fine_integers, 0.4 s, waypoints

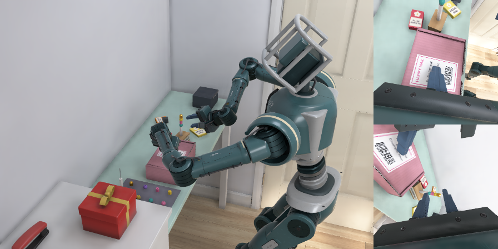R 501 -7 198, 89 -10 -45, 46 11 88, 33. L 542 100 94, 13 -55 -82, -97 -23 0, 0. Base. Camera -365 1435 1222, 45 -72 -53, -85 -53 0
50130,-683,19844,14731,15404,7952,3330,54208,10044,9411,21059,-16741,6568,0,0,0,0

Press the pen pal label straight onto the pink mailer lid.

53615,-5969,22794,14794,15339,7901,6980,54159,10053,8580,21061,-16750,6508,14,-4,7,3
